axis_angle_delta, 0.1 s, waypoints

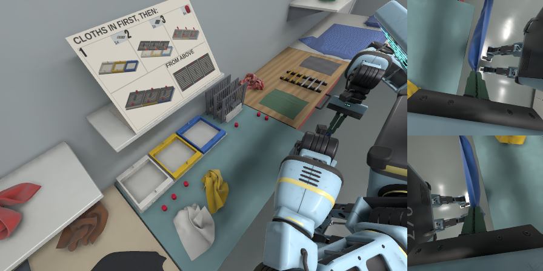R 288 -58 248, -1 49 -87, 100 1 -1, 3. L 286 163 256, -1 -41 -91, -100 0 2, 2. Base. Camera 280 601 821, 50 -41 -76, -71 -69 -9

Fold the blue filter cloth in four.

right position: 0.2 0.0 -0.7; rotation: 0.36 -0.73 -0.58 0.7; gripper: 0.3
left position: 0.1 0.1 -0.8; rotation: 0.56 0.13 -0.82 0.2; gripper: 0.0
base: 0.1 0.0 0.0
